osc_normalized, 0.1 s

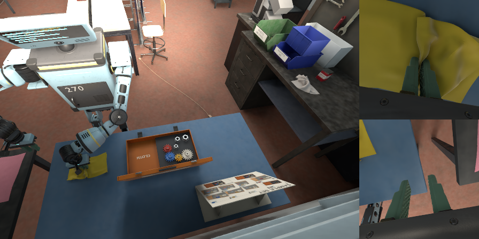R 349 -306 170, 0 -1 -100, -1 -100 1, 29. L 447 -90 14, 1 0 -100, 7 -100 0, 5. Base. Camera 904 353 1041, -55 18 -81, 23 97 5

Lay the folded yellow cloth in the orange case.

[0.000, 0.000, 0.000, 0.000, 0.000, 0.000, 0.48, -0.001, 0.000, -0.005, 0.000, 0.000, 0.000, 0.90, 0.000, 0.000, 0.000]
